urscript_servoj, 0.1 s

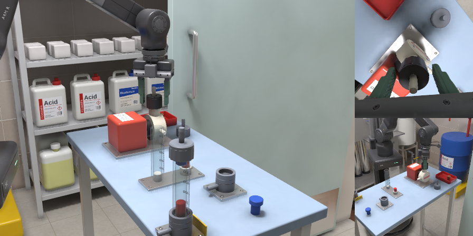R joints -21 38 82 0 59 133, 576 130 138, 0 0 -100, 92 -39 0, 62. Torso joints 502. Camera 419 -1001 470, 19 93 -32, 98 -19 1
servoj([-0.3579, 0.6661, 1.4280, 0.0062, 1.0357, 2.3229])
rq_move(111)
set_torso([0.502])

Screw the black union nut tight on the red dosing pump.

servoj([-0.3580, 0.6663, 1.4274, 0.0052, 1.0371, 2.3351])
rq_move(85)
